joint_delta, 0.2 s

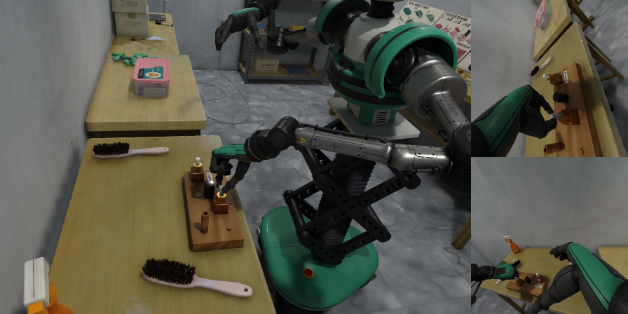R joints 53 50 -27 138 -114 67 -99, 426 -27 359, -1 78 -62, 100 6 6, 96, tips 15 -12 123, 21 106 124, 4 106 125, -13 107 122, -28 104 102. L joints 22 81 -27 119 74 -40 -30, 486 297 108, 31 19 -93, -55 84 -1, 1, tips 15 -35 124, 16 -58 125, 7 -45 63, -10 -43 57, -22 -42 52. Torso joints 223. Camera 574 903 614, -15 -81 -56, -99 11 10

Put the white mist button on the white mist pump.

L499498499499498501499499t501490497i501512496m500500500r500499499l500500499
